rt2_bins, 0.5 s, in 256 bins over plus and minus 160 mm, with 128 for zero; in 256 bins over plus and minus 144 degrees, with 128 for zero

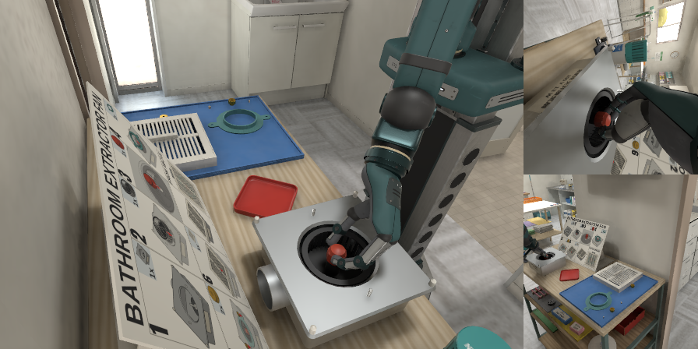R 563 321 83, 57 -19 -80, 28 96 -3, 23, tips 14 27 125, 21 65 126, 4 64 125. Base. Camera 837 544 496, -38 -67 -64, -89 45 5

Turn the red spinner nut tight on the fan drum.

0 130 127 127 143 159 92 243 129 133 127 128 123 127 128 126 127 128 128 128
